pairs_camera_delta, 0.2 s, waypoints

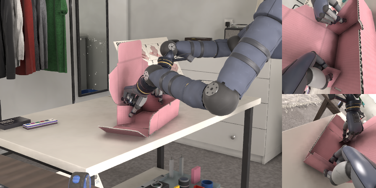R 84 31 1626, 0 97 26, -43 24 -87, 0, tips 16 37 122, 17 54 121, 6 46 60, -10 43 56, -22 42 51. L -37 73 1477, -39 87 30, 19 39 -90, 0, tips 15 -44 121, 16 -55 124, 6 -45 63, -10 -43 56, -22 -42 51. Base. Camera 413, 0 -98 -21

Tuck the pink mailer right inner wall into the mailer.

R: position x=-1 y=+25 z=+7 rotation rx=+2.5 ry=+0.4 rz=-2.1 thumb thumb_x=+3 thumb_y=+29 thumb_z=-13 index index_x=+4 index_y=-21 index_z=-10 middle middle_x=+0 middle_y=-1 middle_z=+3 ring ring_x=+0 ring_y=+0 ring_z=+0 little little_x=+0 little_y=+0 little_z=+0 | L: position x=-2 y=+22 z=+3 rotation rx=-1.3 ry=+0.4 rz=-1.5 thumb thumb_x=+4 thumb_y=-25 thumb_z=-13 index index_x=+6 index_y=+29 index_z=-17 middle middle_x=+0 middle_y=+1 middle_z=+1 ring ring_x=+0 ring_y=+0 ring_z=+0 little little_x=+0 little_y=+0 little_z=+0 | base forward=+0 left=+0 turn_left=+0.0
